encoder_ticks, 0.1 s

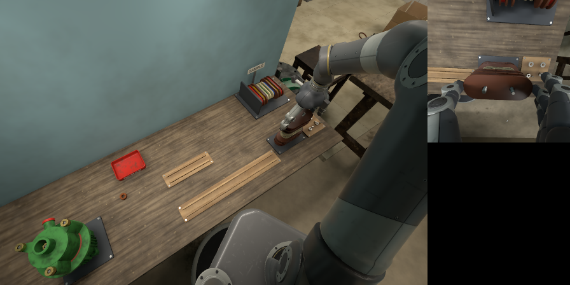R joints -3 33 13 99 -25 57 34, 611 125 180, 1 0 -100, 88 -48 1, 141, tips 0 -84 176, 30 95 176, 0 80 178, -30 94 176. Torso joints 794. Base. Head 29 60. Camera -2 189 846, 44 24 -87, 49 -87 0
2015,2421,2196,3174,1763,2694,2437,141,0,-84,176,30,95,176,0,80,178,-30,94,176,794,0,0,2048,2379,2732

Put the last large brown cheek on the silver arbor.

2015,2422,2196,3174,1763,2694,2437,127,0,-83,176,30,95,176,0,80,179,-30,94,177,794,0,0,2048,2378,2732
